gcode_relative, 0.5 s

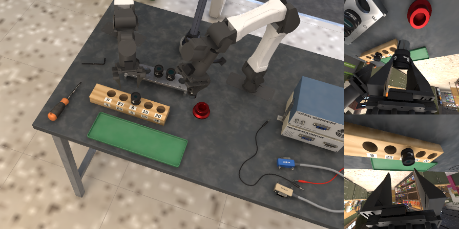R 374 -92 114, 46 32 -83, -58 82 0, 60. L 295 122 143, 35 -25 -90, 56 83 -1, 37. Camera 1073 329 1181, -52 -18 -84, -43 90 8

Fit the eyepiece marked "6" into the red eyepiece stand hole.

T1 G91 G1 X-2.3 Y8.5 Z1.0 A0.0 B0.0 C0.2 S60.2
T2 G91 G1 X-15.3 Y42.0 Z-36.9 A1.3 B1.3 C2.7 S26.9
